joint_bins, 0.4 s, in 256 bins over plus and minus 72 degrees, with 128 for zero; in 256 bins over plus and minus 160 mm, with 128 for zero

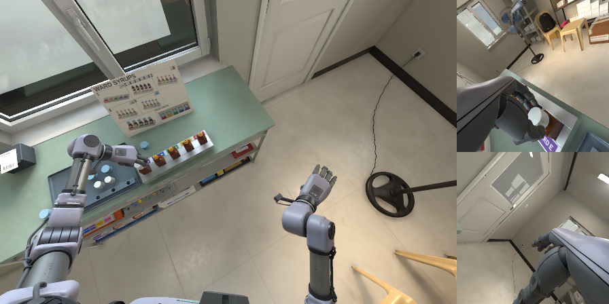R joints -26 7 135 139 58 -140, 390 -304 244, 37 -38 -85, 75 -42 52, 96, tips 15 -12 123, 26 105 124, 5 106 125, -16 106 122, -40 102 103. L joints 8 41 78 78 -86 -87, 412 452 137, 1 0 -100, -22 98 0, 41, tips 15 -19 125, 23 -74 126, 5 -75 126, -11 -40 64, -27 -38 58. Torso joints 609. Base. Camera 216 5 916, 36 4 -93, 10 -99 0

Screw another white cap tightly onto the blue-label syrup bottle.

128 129 128 128 128 128 255 128 128 128 128 128 128 128 128 128 128 128 128 128 128 128 106 151 142 147 163 160 124 128 129 128 128 126 129 128 127 129 128 128 128 128 128 129 128 128 128 128
